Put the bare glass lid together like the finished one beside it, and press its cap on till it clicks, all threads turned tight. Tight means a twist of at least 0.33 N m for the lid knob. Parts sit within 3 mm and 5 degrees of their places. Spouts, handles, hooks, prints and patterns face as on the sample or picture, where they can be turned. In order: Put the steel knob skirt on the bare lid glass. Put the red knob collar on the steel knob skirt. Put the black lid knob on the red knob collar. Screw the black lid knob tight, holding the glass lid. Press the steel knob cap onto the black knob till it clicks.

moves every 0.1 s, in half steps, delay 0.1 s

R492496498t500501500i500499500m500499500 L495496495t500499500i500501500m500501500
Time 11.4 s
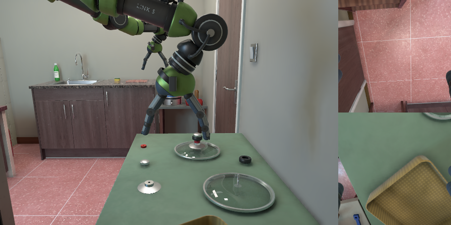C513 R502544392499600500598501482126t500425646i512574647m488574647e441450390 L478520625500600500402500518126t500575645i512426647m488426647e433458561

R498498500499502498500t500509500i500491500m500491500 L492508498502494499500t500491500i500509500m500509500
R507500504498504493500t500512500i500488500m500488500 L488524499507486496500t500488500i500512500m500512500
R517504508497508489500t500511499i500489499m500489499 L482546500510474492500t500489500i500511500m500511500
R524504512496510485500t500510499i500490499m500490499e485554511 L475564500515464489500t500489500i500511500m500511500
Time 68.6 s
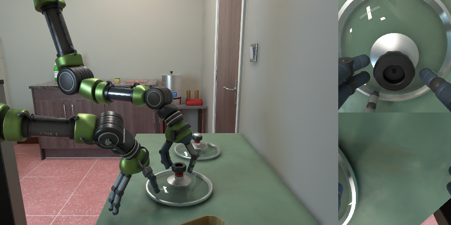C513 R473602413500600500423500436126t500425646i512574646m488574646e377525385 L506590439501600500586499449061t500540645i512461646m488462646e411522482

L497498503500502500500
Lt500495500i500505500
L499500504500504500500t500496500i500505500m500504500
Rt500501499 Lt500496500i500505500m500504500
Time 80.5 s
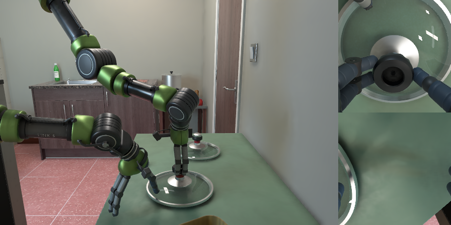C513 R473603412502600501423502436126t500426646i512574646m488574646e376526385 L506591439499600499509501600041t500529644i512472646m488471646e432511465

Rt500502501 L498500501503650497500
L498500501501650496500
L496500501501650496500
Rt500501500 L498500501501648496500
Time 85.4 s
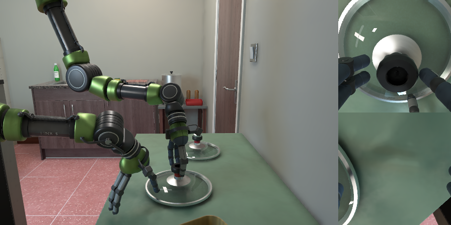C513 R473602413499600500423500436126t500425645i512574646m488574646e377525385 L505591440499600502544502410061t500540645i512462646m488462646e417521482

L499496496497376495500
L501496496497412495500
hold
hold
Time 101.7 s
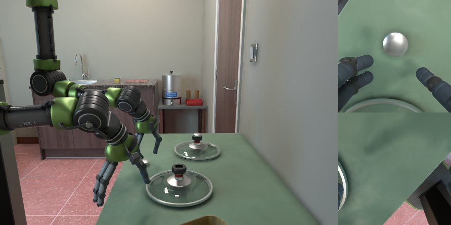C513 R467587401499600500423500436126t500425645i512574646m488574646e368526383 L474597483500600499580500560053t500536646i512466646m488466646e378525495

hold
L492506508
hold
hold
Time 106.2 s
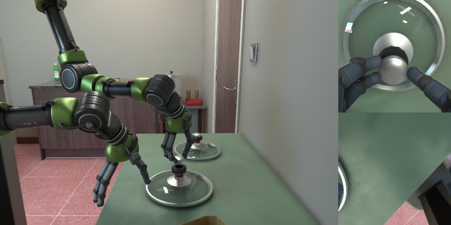C513 R468587400499600500423500436126t500425645i512574646m488574646e368526383 L506582439500600501581499559031t500524645i512476647m488476647e418519474

hold
hold
L496504499
L496510499
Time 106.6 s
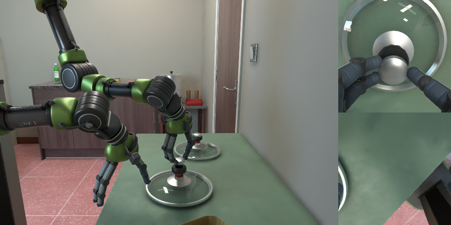C513 R467587401499600500423500436126t500425645i512574646m488574646e368526383 L506582439500600500581500558031t500524645i512476647m488476647e418519474

L496512499
L498514500
L498514500
L498516501
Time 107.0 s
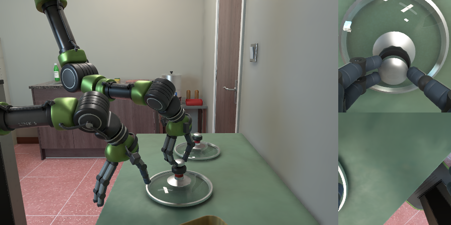C513 R467587400499600500423500436126t500425645i512574646m488574646e368526383 L506585439500600500581500559031t500524645i512476647m488476647e419519473

L498512501
hold
hold
hold
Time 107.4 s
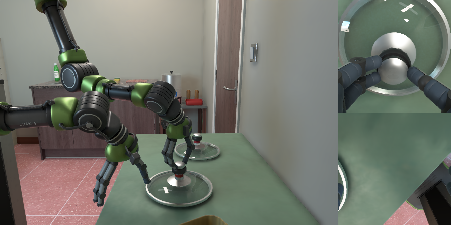C513 R467587400499600500423500436126t500425645i512574646m488574646e368526383 L506586439500600500581500558031t500524645i512476647m488476647e419519473

L498502501500498500500t500495499i500504499m500504499
Lt500501500i500501500m500501500
Lt500502500i500498500m500498500
L498498501t500503500i500497500m500497500
L498488501i500497500m500497500
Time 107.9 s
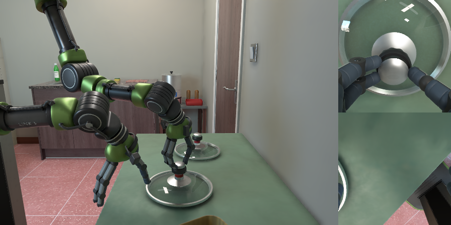C513 R467587400499600500423500436126t500425645i512574646m488574646e368526383 L506586439500600500581500559034t500526645i512475647m488475647e419519473

L498476501
L498470500t500501500
L498470500500502500500t500501500
Lt500501500
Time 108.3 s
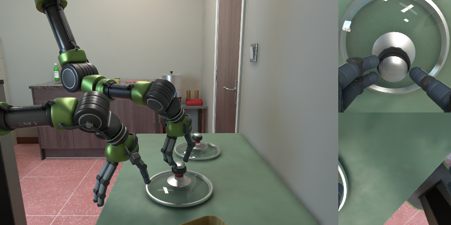C513 R468587401499600500423500436126t500425645i512574646m488574646e368526383 L506584439500600500581500559038t500528645i512473647m488472647e418519474

hold
hold
hold
L498496501500498500500t500496500i500504500m500504500
Lt500488500i500512500m500512500
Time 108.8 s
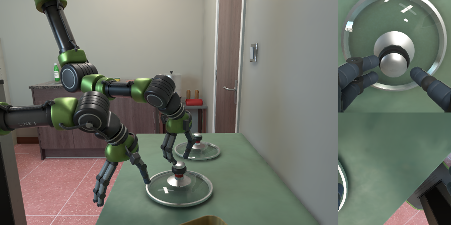C513 R468587401499600500423500436126t500425645i512574646m488574646e368526383 L506582439500600500581500558039t500528645i512473647m488472647e418519474

Li500512500m500512500
Lt500495500i500505500m500505500
L500500500t500492497i500507498m500507498
Lt500497500i500504500m500504500
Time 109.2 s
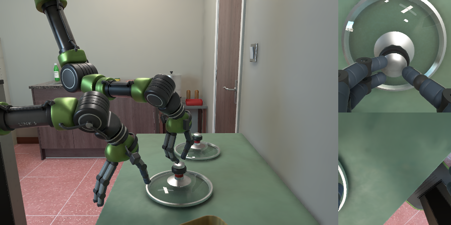C513 R467587401499600500423500436126t500425645i512574646m488574646e368526383 L506581439500600500581500559018t500518645i512483647m488483647e418519474

Lt500493498i500506498m500506498
Lt500484493i500514495m500514495
L498498501t500499500i500502500m500502500
Lt500494498i500506498m500506498
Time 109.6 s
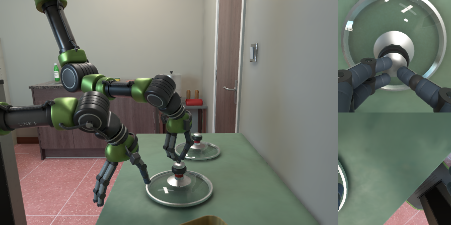C513 R468587401499600500423500436126t500425645i512574646m488574646e368526383 L506582439500600500581500559000t500505641i512493644m488493644e418519473

L498502501500502498500t500509505i500494503m500494503
L498506501
L498510501t500507503
L498512501
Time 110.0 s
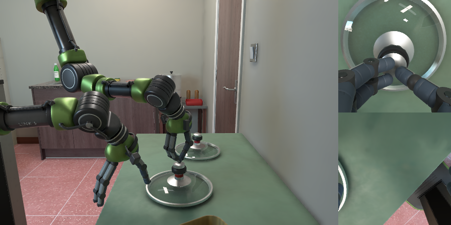C513 R467587401499600500423500436126t500425645i512574646m488574646e368526383 L506582439500600500581499559006t500512645i512489646m488489646e418519474

L498514501
L498516501
L500518502i500499500
L500522502
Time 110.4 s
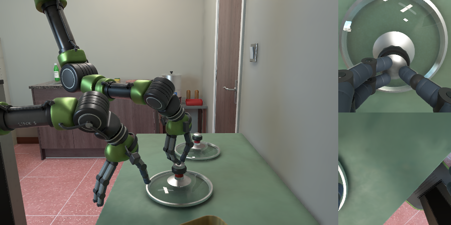C513 R467587400500600500423500436126t500425645i512574646m488574646e368526383 L506583439501600500581499558008t500514645i512489646m488489646e418519474

Lm500498501
Li500497502m500497502
hold
Lt500498499i500499501m500499501
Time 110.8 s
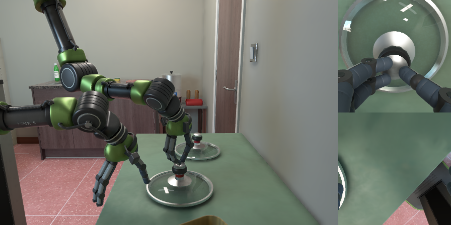C513 R467587401500600500423500436126t500425645i512574646m488574646e368526383 L506584439501600500581499558008t500514645i512489645m488489645e419519473

Lt500495498i500501500m500501500
hold
L497516503
L495492503t500497499i500500501m500500501
L495466503t500501500i500498501m500498501
L495462503t500503501i500496502m500496502
R498498501 L498464501t500504501i500496501m500496501
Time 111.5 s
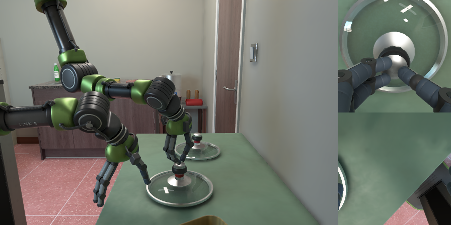C513 R468587400499600500423499436126t500425645i512574646m488574646e368526383 L506581439500600500581499559010t500514645i512487646m488487646e418519474

hold
hold
Lt500501500
hold
